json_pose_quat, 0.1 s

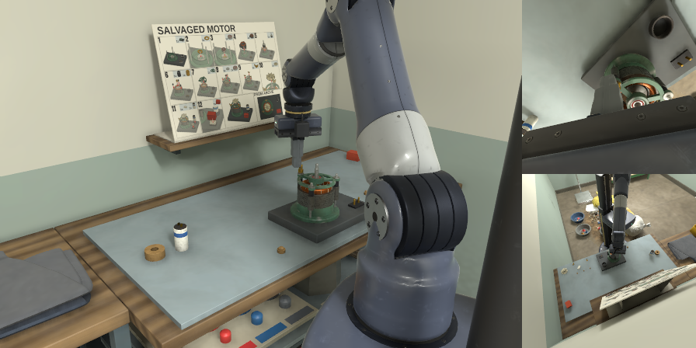R 414 -374 153, 0 1 -100, -74 -67 0, 0. Base. Camera -23 585 514, 46 -82 -35, -87 -49 0
{"arm": {"position": [0.414, -0.374, 0.153], "rotation": [0.003, -0.913, 0.407, 0.002], "gripper": 0.000}, "base": [0.000, 0.000, 0.000]}

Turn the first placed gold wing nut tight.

{"arm": {"position": [0.397, -0.385, 0.153], "rotation": [0.000, -0.950, 0.313, 0.000]}, "base": [0.000, 0.000, -0.001]}
